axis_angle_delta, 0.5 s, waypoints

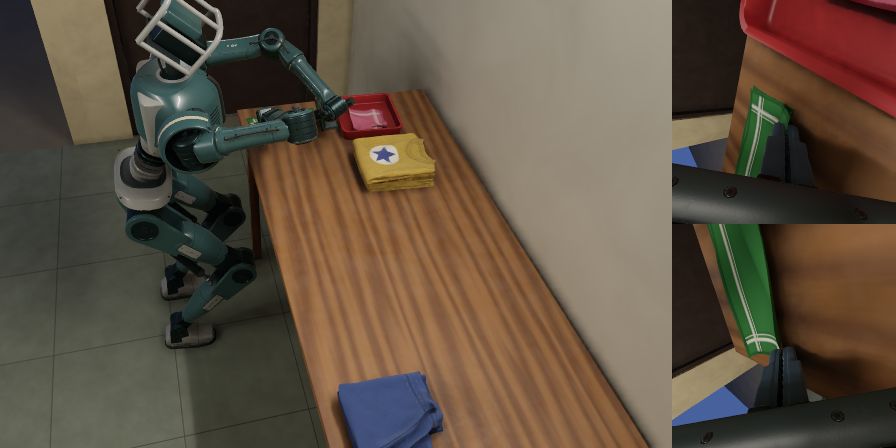R 296 97 30, -7 69 -72, 8 -71 -70, 2. L 501 127 34, -9 71 -70, 9 -70 -71, 2. Base. Camera 34 -1677 1384, 21 67 -71, 97 -25 5

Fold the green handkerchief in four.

right position: 0.1 -0.5 -0.2; rotation: 0.95 -0.26 0.20 0.1; gripper: 1.4
left position: 0.1 -0.5 -0.2; rotation: 0.96 -0.12 0.24 0.1; gripper: 1.2
